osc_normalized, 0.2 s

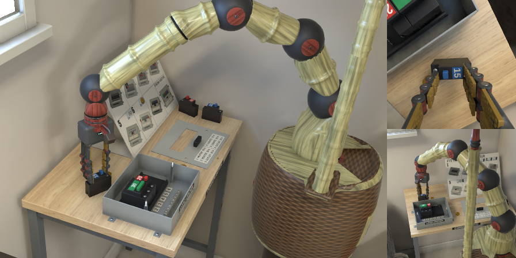R 591 404 68, 0 0 -100, 40 91 0, 43. Camera -97 1357 975, 32 -78 -53, -90 -43 10

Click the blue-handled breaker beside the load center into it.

[0.002, 0.002, 0.046, 0.000, 0.000, 0.000, 0.49]
